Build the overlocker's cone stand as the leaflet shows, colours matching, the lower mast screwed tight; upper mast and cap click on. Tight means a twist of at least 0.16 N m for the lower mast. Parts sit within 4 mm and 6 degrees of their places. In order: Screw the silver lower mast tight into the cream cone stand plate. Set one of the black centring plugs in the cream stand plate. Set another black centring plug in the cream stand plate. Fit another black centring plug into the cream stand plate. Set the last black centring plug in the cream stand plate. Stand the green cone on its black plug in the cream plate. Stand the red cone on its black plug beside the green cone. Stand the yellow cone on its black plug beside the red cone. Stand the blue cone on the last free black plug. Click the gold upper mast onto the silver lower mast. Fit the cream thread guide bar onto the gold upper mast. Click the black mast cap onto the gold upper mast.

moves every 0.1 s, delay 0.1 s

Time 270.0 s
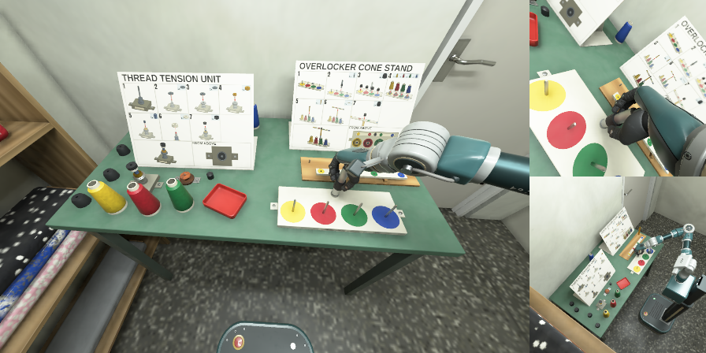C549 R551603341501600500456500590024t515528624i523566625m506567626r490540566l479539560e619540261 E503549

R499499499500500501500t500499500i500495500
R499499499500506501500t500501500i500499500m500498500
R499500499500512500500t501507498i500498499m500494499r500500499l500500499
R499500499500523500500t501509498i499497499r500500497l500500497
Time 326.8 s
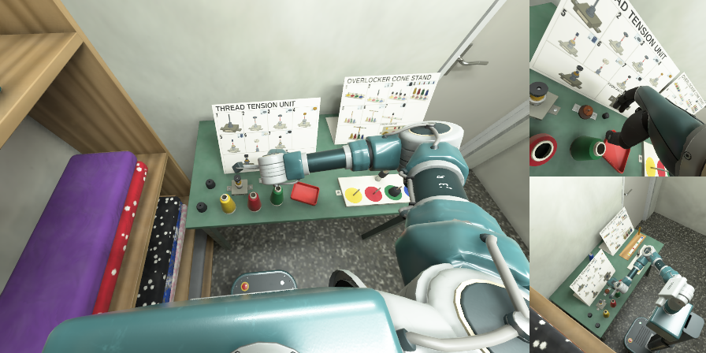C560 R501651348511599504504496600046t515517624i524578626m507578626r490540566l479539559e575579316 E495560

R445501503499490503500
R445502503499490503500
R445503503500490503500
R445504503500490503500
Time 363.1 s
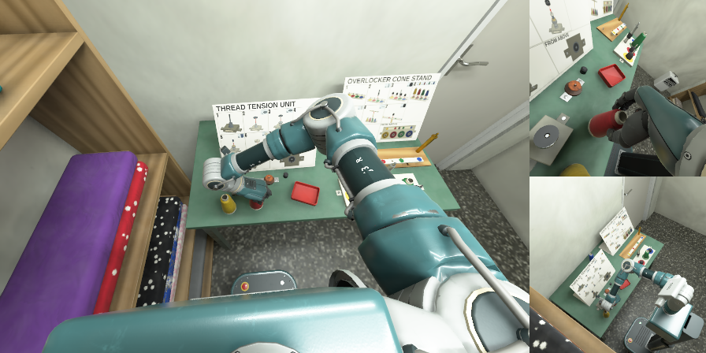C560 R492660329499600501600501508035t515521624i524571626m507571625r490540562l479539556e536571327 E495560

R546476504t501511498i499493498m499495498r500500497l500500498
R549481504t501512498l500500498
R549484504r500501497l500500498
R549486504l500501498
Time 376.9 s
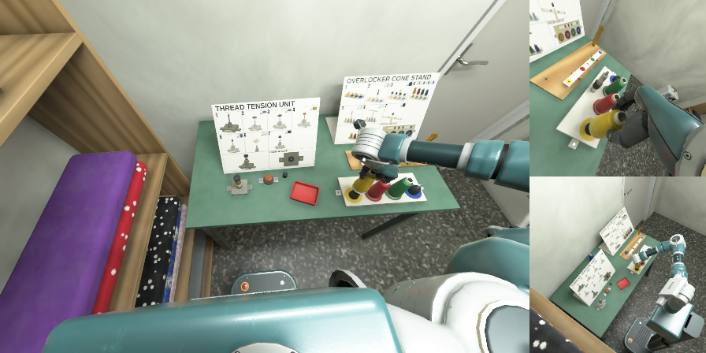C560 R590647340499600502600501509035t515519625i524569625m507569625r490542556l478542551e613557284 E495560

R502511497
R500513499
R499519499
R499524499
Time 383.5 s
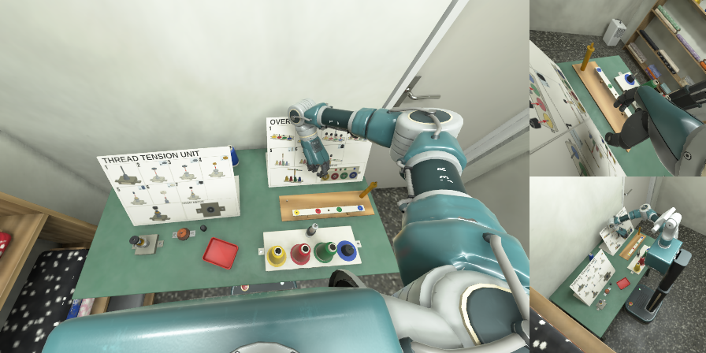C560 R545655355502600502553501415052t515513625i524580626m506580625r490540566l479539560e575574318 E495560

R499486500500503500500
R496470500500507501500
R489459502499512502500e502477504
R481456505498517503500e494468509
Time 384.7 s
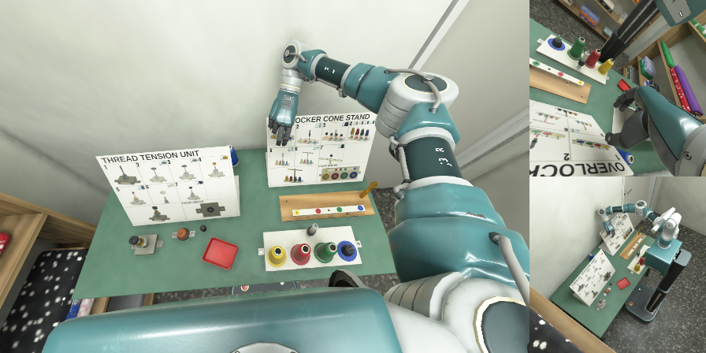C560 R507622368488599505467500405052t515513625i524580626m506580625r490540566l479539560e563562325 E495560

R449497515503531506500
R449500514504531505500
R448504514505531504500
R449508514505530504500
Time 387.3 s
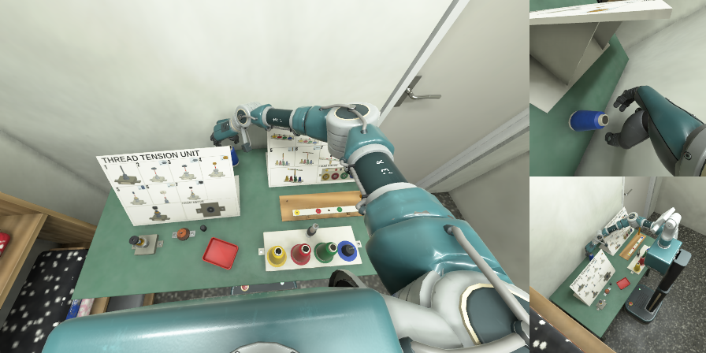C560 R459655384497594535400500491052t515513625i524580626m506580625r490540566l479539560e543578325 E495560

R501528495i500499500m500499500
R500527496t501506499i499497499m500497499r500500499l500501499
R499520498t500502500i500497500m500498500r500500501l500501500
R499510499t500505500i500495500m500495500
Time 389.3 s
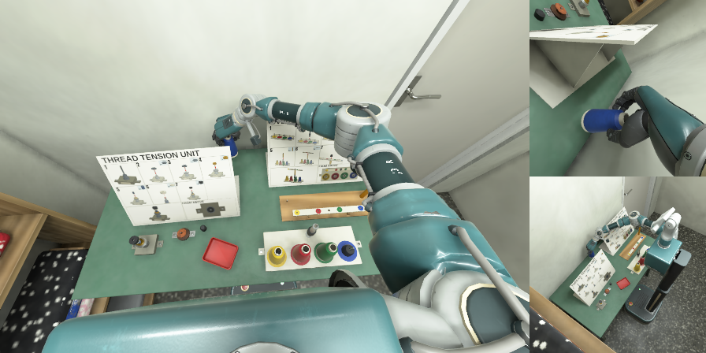C560 R462642381488594533406500467036t515521624i524572625m506571625r490540559l479540554e551573325 E495560

R523453479499476500500l500501498
R529459474499475500500
R533465471500474500500r499501499l500501498
R536473468499473500500
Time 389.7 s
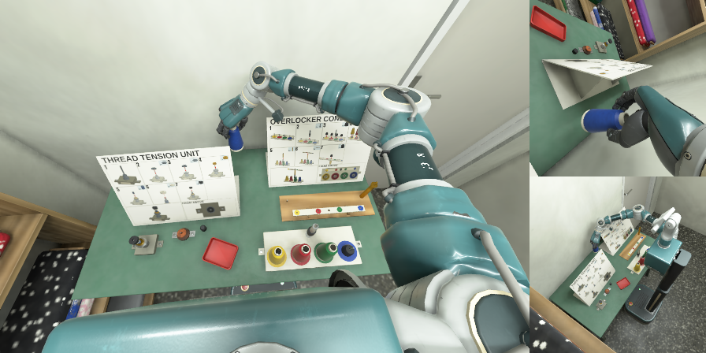C560 R473624371478594527423500436035t515521624i524572625m506571625r490541558l478541552e564566324 E495560

R538479466499473500500
R539485464499472500500t500511498r500501499
R540490463499471499500
R541494463499471499500
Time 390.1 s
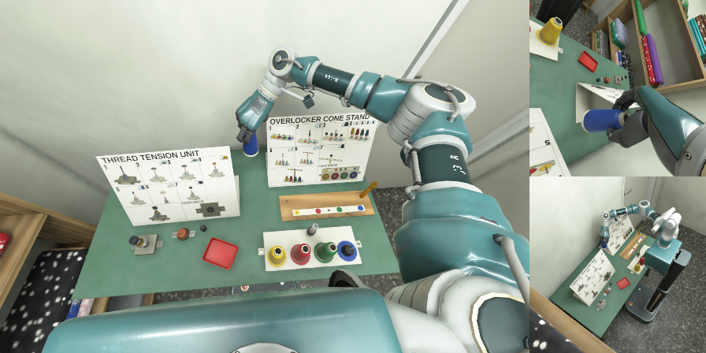C560 R490616357469594516454500411035t515521624i524572625m506571625r490542556l478542551e575563320 E495560

R541498463499470499500
R541501463499470500500
R541504463499470500500
R541506463499470499500
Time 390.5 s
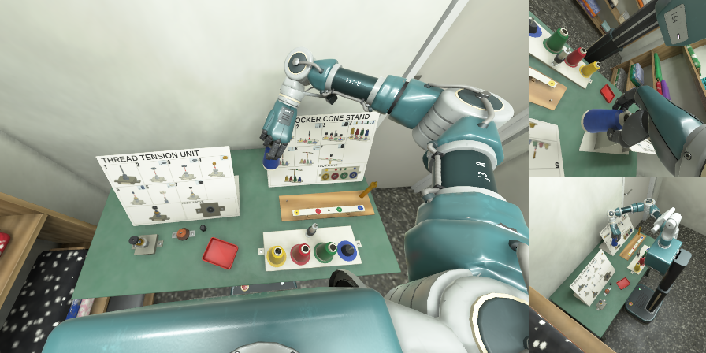C560 R507615341465594502496501400035t515521624i524572625m506571625r490542556l478542550e585563314 E495560

R540508463499470499500
R540509463499470499500
R540510464499471499500
R539510464499472499500e521490483
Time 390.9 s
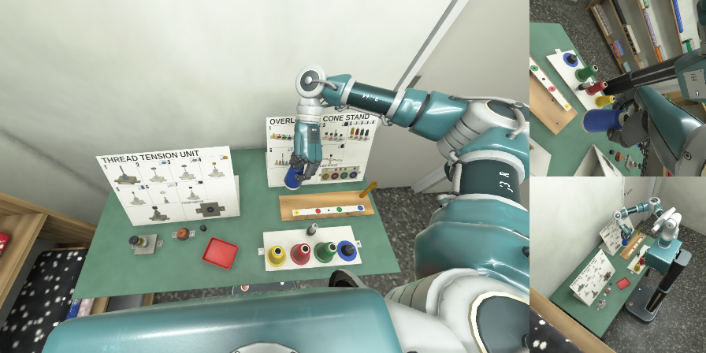C560 R525619326468594487539501408035t515521624i524572625m506571625r490542556l478542550e594563308 E495560

R539511463500472499500e520484483
R539511463500473500500e521485480
R539512463499474500500e520487479
R538514464499475499500e519492478
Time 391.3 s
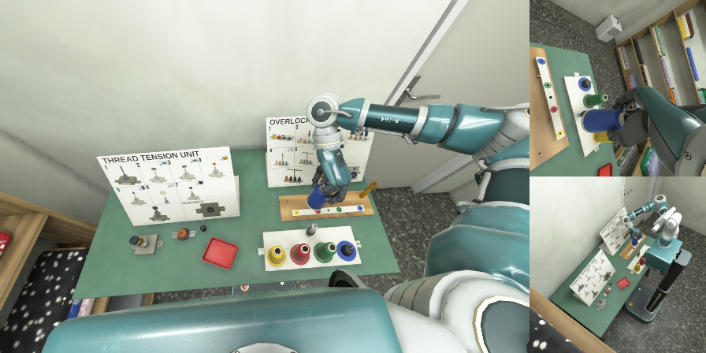C560 R543625310475594476572501431035t515521624i524572625m506571625r490542556l478542550e603557299 E495560

R538515464499475499500e520498474
R537517464500477499500e522502469
R536520465500479500500e521504466
R534525467500481500500
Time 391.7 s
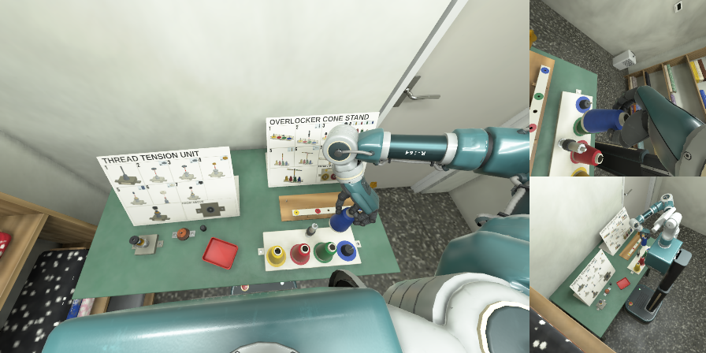C560 R560632295486594469592501460035t515521624i524572625m506571625r490542556l478542550e612557287 E495560

R529528470500483499500
R519529479500487499500
R510525489500493499500
R504514496500497499500
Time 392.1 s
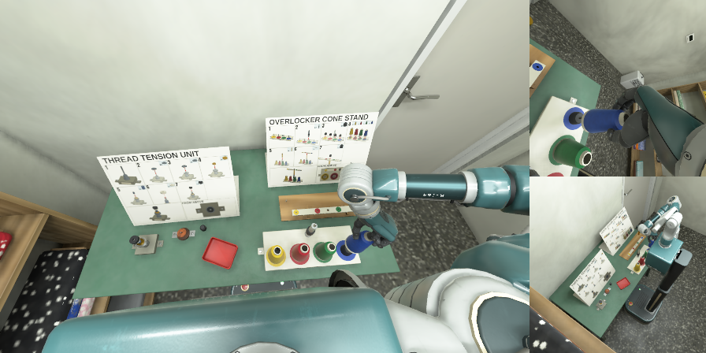C560 R571645285493594467598501481035t515521624i524572625m506571625r490542556l478542550e615561280 E495560

R500504498
hold
hold
R499504499501500499500
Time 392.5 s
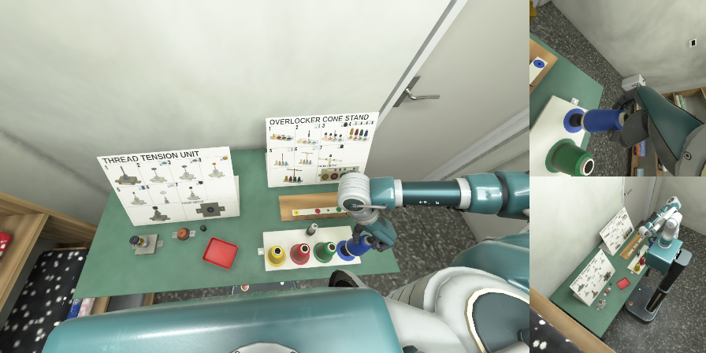C560 R572647285494594466598500483035t514521624i524572625m506571625r490542556l478542550e615561280 E495560

R499508500502500499500
R499511500
R499514500501500499500
R499520499
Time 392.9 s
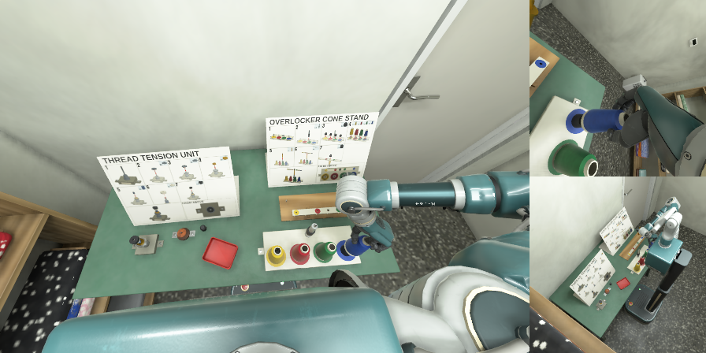C560 R572651285495595468598499483035t514521624i524572625m506571625r490542556l478542550e613564283 E495560

R499524499
R499524499t502511498m500495498r500501500
R499521499
R499516499
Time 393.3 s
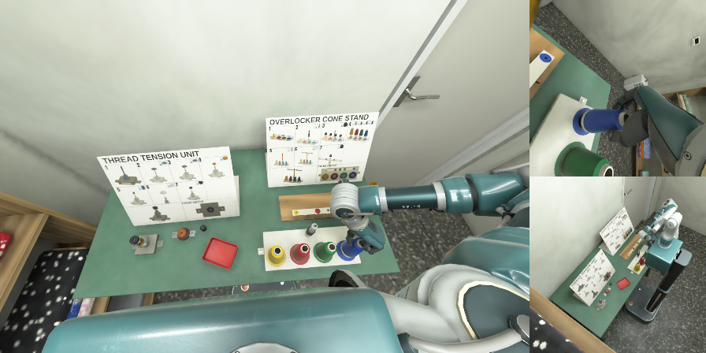C560 R572661285496595468598499483035t515521624i524572625m506571625r490543556l478542550e610568286 E495560

R499511499
hold
hold
R499500499
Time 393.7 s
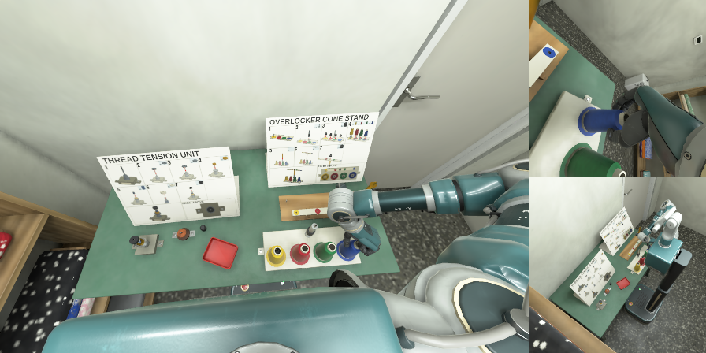C560 R572665285495595468598499483035t515521624i524572625m506571625r490543556l478542550e610570287 E495560

hold
Rt500508499i499495499m500496499
R499499500t500503500i500498500m500499500
R499498500t500499500i500501500m500501500
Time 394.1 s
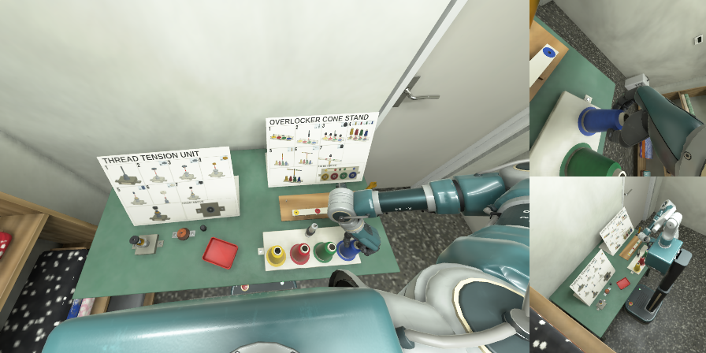C560 R572666285495595468598499483036t515521624i524572625m506571625r490543556l478542550e610570287 E495560

R499497499t500499500i500502500
R499495499t500498500i500502500m500502500
R499486499t500498500i500502500m500503500
R499475500t500502500i500498500m500500501r500497510l501497509
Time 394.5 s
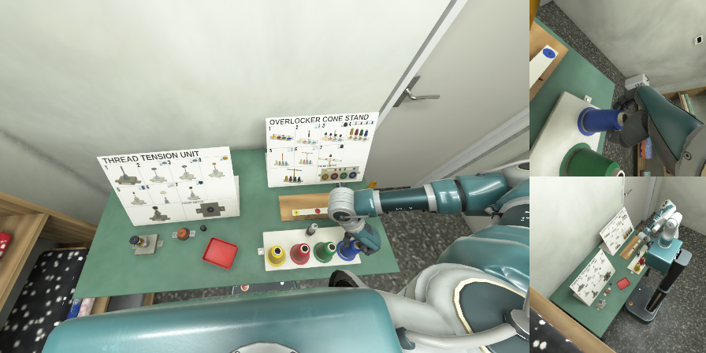C560 R572664285495595468598499483040t515519625i524574625m506573625r490543556l478542550e610568286 E495560

R502464504502500500500t500506500m500497500r500497509
R506459511504500499500t501511498i499495499m500495499r500499505l501498505
R512463524505500499500t500501500i500499500m500500499r500500502l500500502
R518472536506500499500m500502500r500500502l500500501
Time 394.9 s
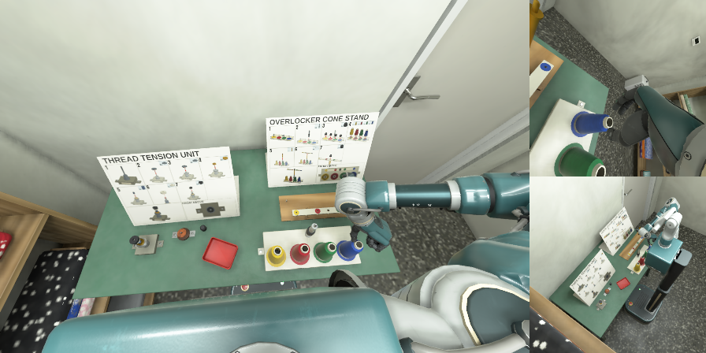C560 R574648289496596472598499483030t515526624i523571625m506570625r490540564l479539558e616561279 E495560

R522481543508500499500r500500502
R523486545509500498500
R523490545509500498500
R523493545508500498500
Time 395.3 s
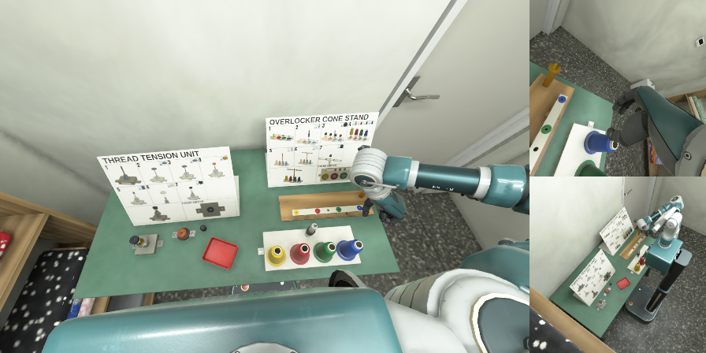C560 R584641308497599483598500483035t515522624i524572625m506573625r490540566l479539559e617558275 E495560

R524497545508500499500
R523501545509500499500e497497508
R522508544508500498500e495498513
R520514540507500498500e493501516
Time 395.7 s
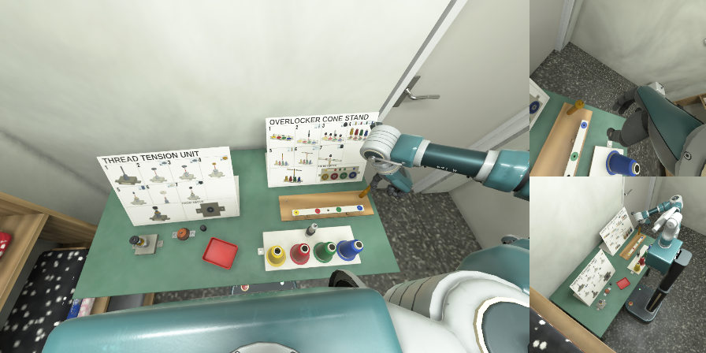C560 R594640329498600495598501482036t515522625i524572625m506573625r490540566l479539559e616556279 E495560

R514520526505500499500
R507522512
R501515503
hold
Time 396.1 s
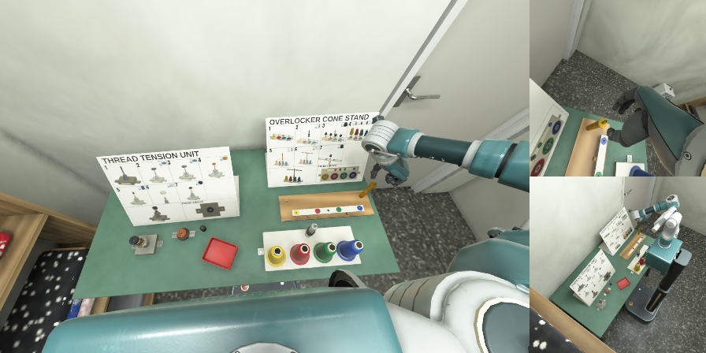C560 R600648339499600500598501482036t515522625i524572625m506573625r490540566l479539559e613558284 E495560

hold
R499499499501500500500
hold
R499502499
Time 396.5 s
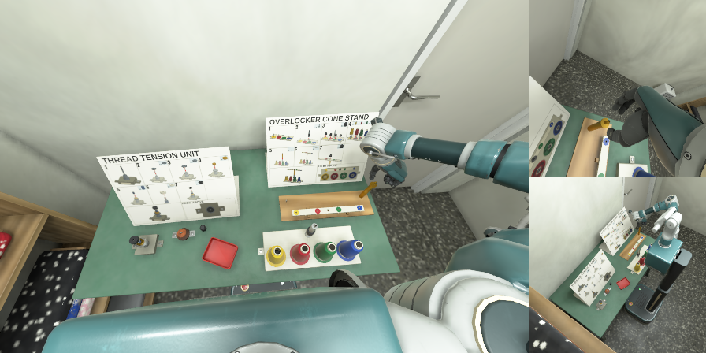C560 R599649340499600501598501482036t515522625i524572625m506573625r490540566l479539559e613559284 E495560

R499514499
R499528499500501499500
R499536499
R499538500t500504500i500497500m500498500
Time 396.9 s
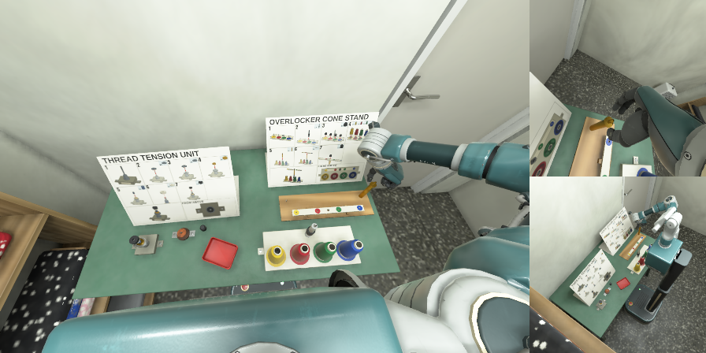C560 R599657340500600500598500481036t515522625i524572625m506573625r490540566l479539559e610563288 E495560

R499533499t500506500i500495500m500495500
R499525498
R500514498t500505500i500495500m500495500
R499506499t500505500i500495500m500495500
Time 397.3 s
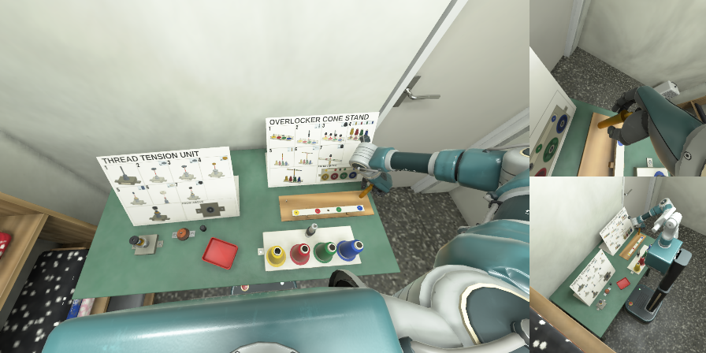C560 R599671340500600500598500481026t515527625i524567625m506568625r490540566l479539559e607568291 E495560

R499502499i500495500m500495500
R499501499t500504500i500495500m500495500
Rt500505500i500495500m500495500
R499500499i500495500m500495500
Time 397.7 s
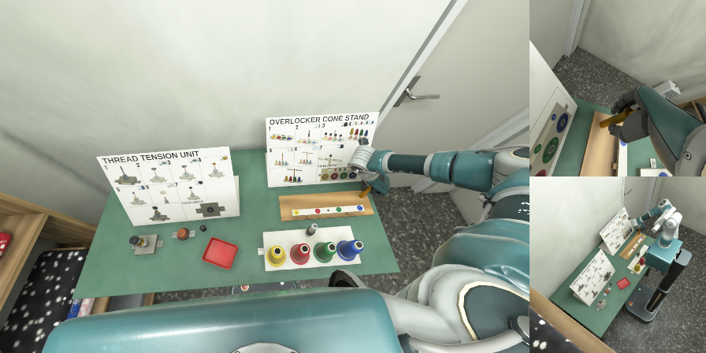C560 R599672340500600501598500481015t515532625i524561625m506562625r490540566l479539559e607568292 E495560

Rt500500499i500495500m499500500
Rm500501500
R499498499t500507498i499498499m500498499
R499487498t501512497i499498498m500495498r500500497l500501498
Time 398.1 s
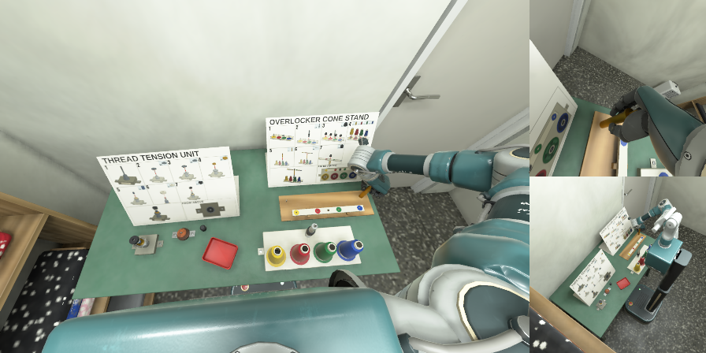C560 R599672340500600501598500481013t515531624i524557626m506561625r490540566l479539559e607568292 E495560

R497474497501501500500t501510498i499499499m500496499l501500497
R490464493501504500500i499497499m500495498r500500497l501500497
R480459487500506500500t501509498i499495499r500500497l501501498e507484493
R470460481500508500500i499494498m500493497r500500497l500500498
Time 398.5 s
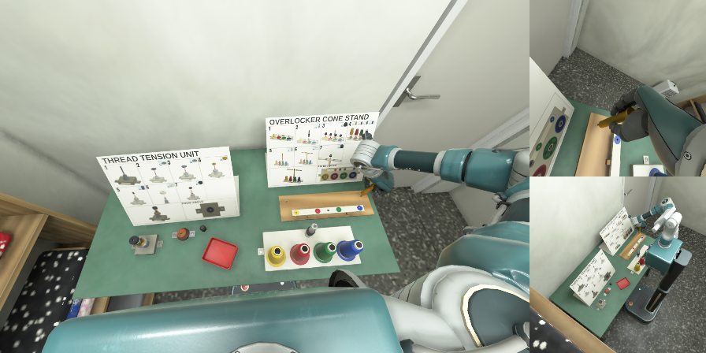C560 R597660338500600502597500478011t515534624i524559625m506561626r490540563l479539556e610562288 E495560

R464465477500509500500t501511497r500500497l500500498
R461469474499510500500r500500497l500500498
R460472473499510500500t501512496l500501498
R458474472500511500500r500501497l500501498
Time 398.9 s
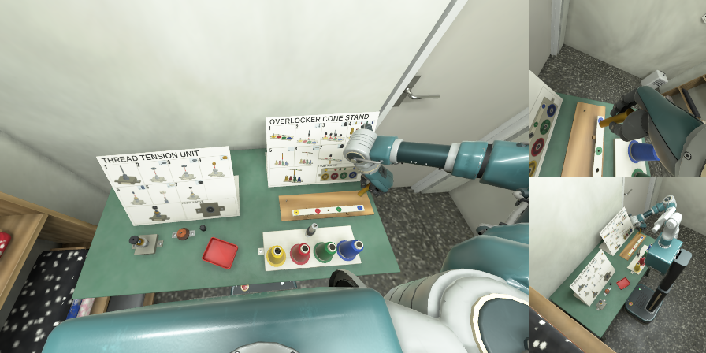C560 R582645328500600501594500465010t515534624i524558625m507561625r490540559l479540554e611559288 E495560

R457475471500511500500
R456477471499511501500
R456478471499511501500r499501499l500501499e487494519
R455481471499510500500e482484527
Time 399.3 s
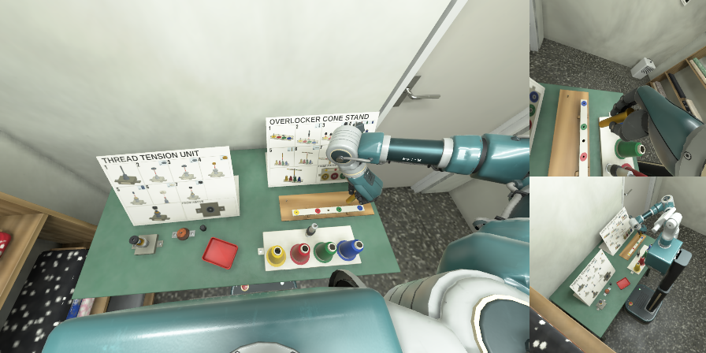C560 R564635316500600502587501450010t515534624i524558625m507561625r490541557l479541552e607558294 E495560

R455483471500510500500e478483529
R454488470499509500500m499493497r500502499
R457496471499508500500
R468508478499506501500
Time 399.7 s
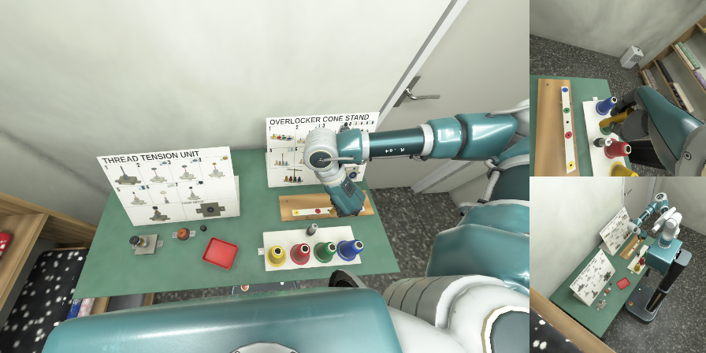C560 R546629303501600501580500439010t515535624i524558625m506561625r490543556l478542551e596556307 E495560

R480516486
R491513493500502501500
hold
hold
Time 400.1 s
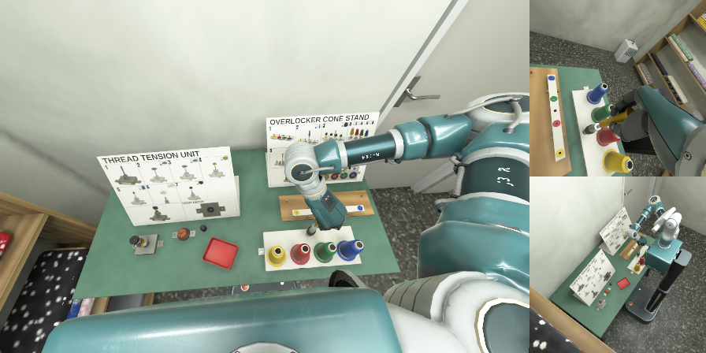C560 R539634298500600501577501436010t515535624i524558625m506561625r490543556l478542551e592560310 E495560

hold
R498504499498500500500
R497509500497500500500
R498511500
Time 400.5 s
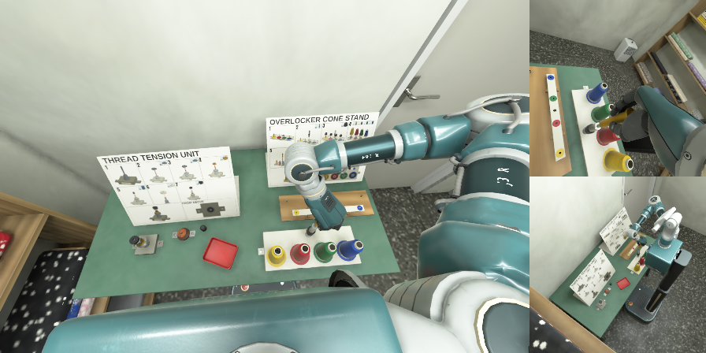C560 R539635299500600499576500435010t515535624i524558625m506561625r490543556l478542551e592561310 E495560

R499511499499500500500
R499511499
R499510499
Rt500507498i499497499m500495498
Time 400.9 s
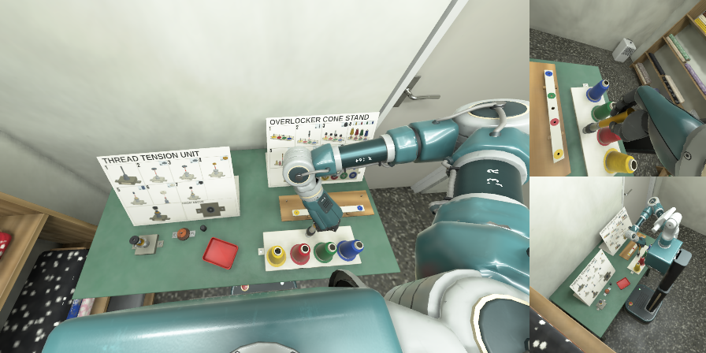C560 R538640299500600498576499435010t515535624i524558625m506561625r490543556l478542551e591564310 E495560

R499501499
Rt500509498i499496499m500494498
Rt500510497
Rt501515496i499493498m500492497
R499501498t502524491i498489496m499487494r500499501
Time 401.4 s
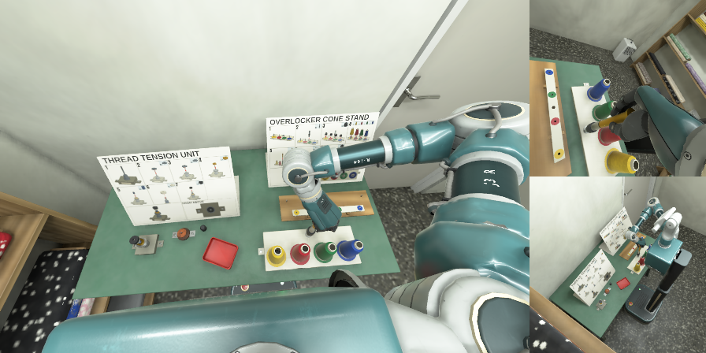C560 R539641299500600498576499435010t515534624i524558625m506560625r490543556l478542551e591564310 E495560

Rt503530487i497486494m499484492
R499504498
R499507499i497486494m500484492r500501499
R499509499
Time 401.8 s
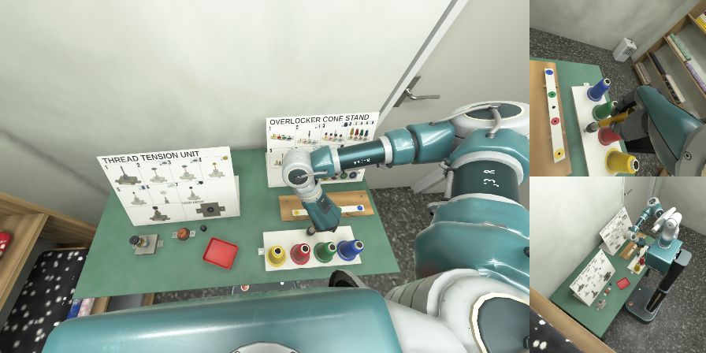C560 R538641299500600498576499436008t515536624i523557625m505560625r490542557l478542551e591564310 E495560

R499511498
R499511498t503530486m499485493
hold
hold
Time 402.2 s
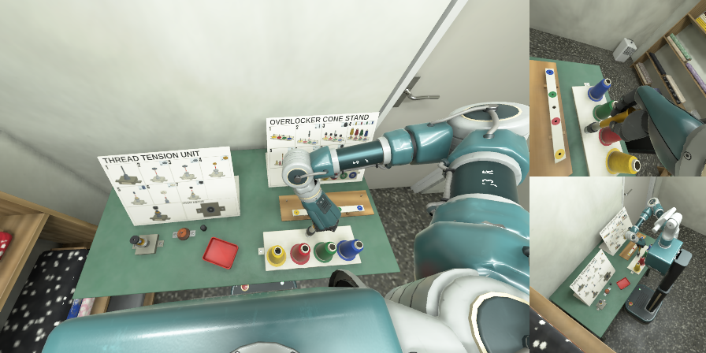C560 R539642300500600498576499436007t515536624i523557625m505560624r490543556l478542551e591564311 E495560

R499510497
hold
R499507497
R499503497
R499501497
R499498497e500495501
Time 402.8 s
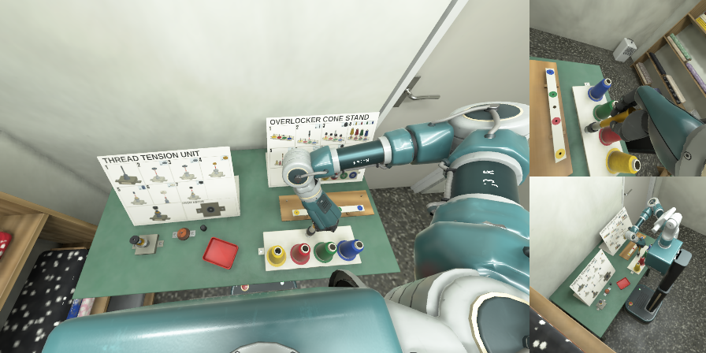C560 R539641299500600498576499436007t515536624i523557625m505560625r490543556l478542551e591564310 E495560

Re500495501
hold
hold
R499500497t502515495i499493498m501492497
Rt500501500i500499500m500499500
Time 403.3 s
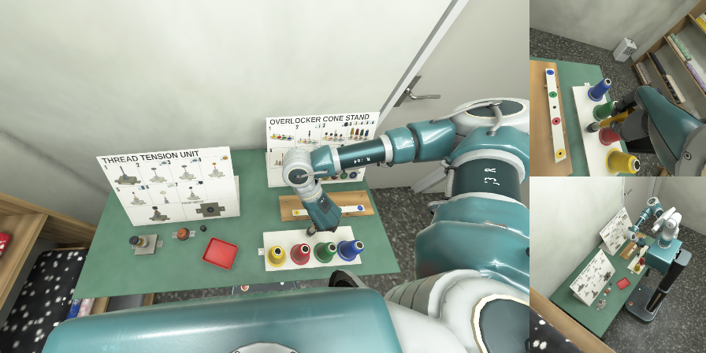C560 R539641299499600498576499436008t515536624i524557625m505561625r490543556l478542551e590563310 E495560

R499500497500500500500t500499500i500501500m500501500
R499499497t500499500i499502500m499502500
R498497498t500499499i499502499m500502499
R498494498t499499500i500502500m500503500
R499485498t499491499i500509499m500508500r500498503l500499501
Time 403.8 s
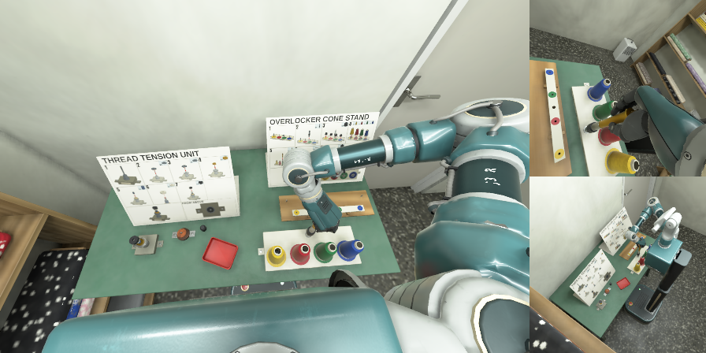C560 R538640299499600498576499436014t516533624i523561625m505563625r490543556l478542551e590562311 E495560

R499474499t499486500i500514500m501511501r500497504l501497503
R499462500500501500500t500489500i500512500m501507500r500498507l501498505
R501456501500503500500t500498500i500502500m501500500l500499503e509472494
R511466511500507500500t500499500i500501500m501501500r500499503l500500502
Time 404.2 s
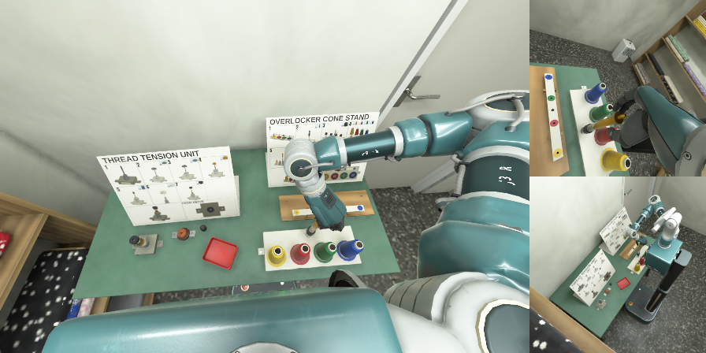C560 R539628299499600498576499435037t515521624i523574625m505572625r490540561l479539555e594554309 E495560

R522483523500511500500r500500502l500500502
R530504530500515500500i500501500r500500502
R532519532501517499500r500500502
R528531528501518499500r500500502l501500502
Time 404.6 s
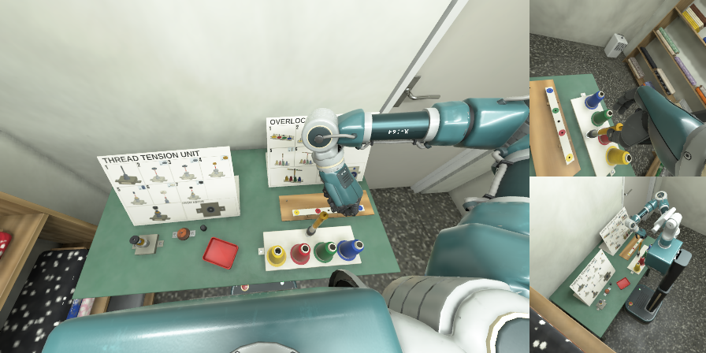C560 R549623309498600498563500422038t515521624i523573625m506573625r490540564l478539557e602552300 E495560

R521538522501518499500
R516544516501518499500e499514500
R512547512501518499500l500500501
R509549508502518499500
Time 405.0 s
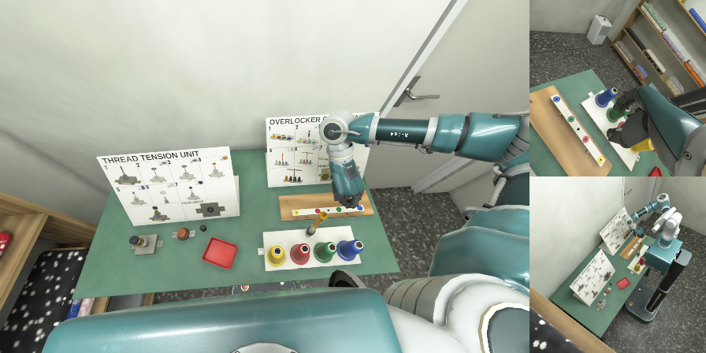C560 R558641319499600499539499408038t515520624i523573625m506573625r490540566l479539559e603559299 E495560

R506552505502517499500
R504552503501515500500
R502550502501513500500
R500541500501510500500
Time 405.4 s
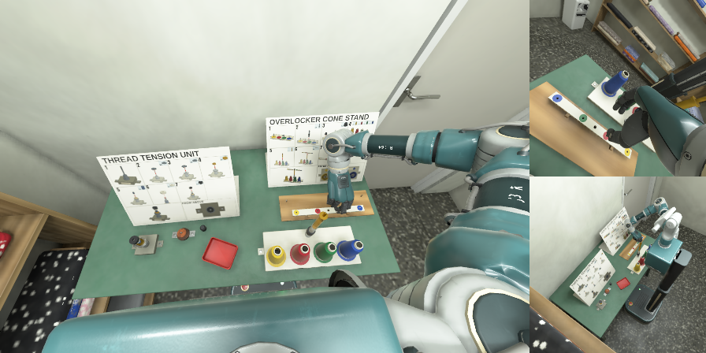C560 R560663322500600500516500401038t515520624i523573625m506573625r490540566l479539560e599569301 E495560

R500530499501506500500
R500515499
R499504499
hold
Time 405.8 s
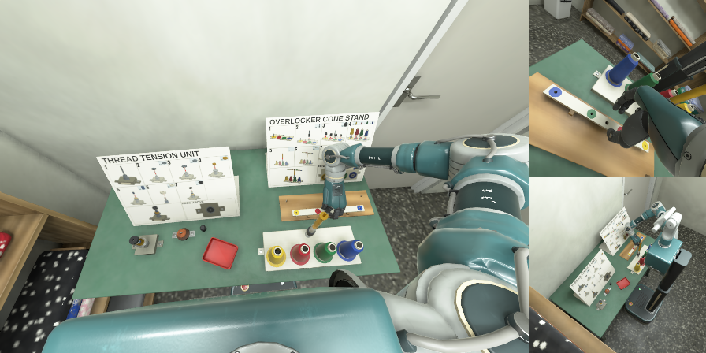C560 R561674322500600500508500400038t515520624i523573625m506573625r490540566l479539560e597574302 E495560

hold
R499508499
R499517500t500502500i500498500m500498500
R500521500t501503500i500499500e490510506
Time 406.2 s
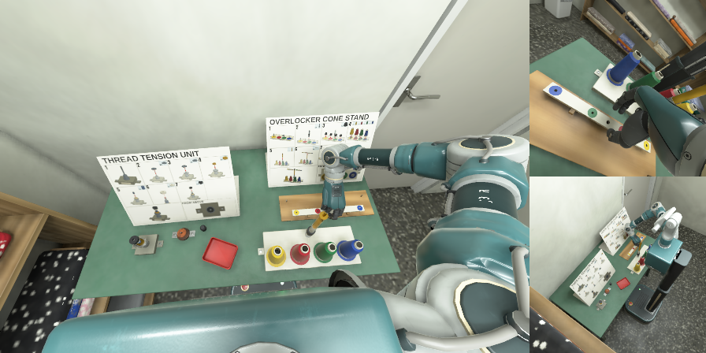C560 R561678322500600500508500400037t515521624i523573625m506573625r490540566l479539560e595576303 E495560

R499518499t500501500m500498500
R499511499501500500500t500504500i500496500m500495500
R499504498m500495500
R500502499i500496500m500495500
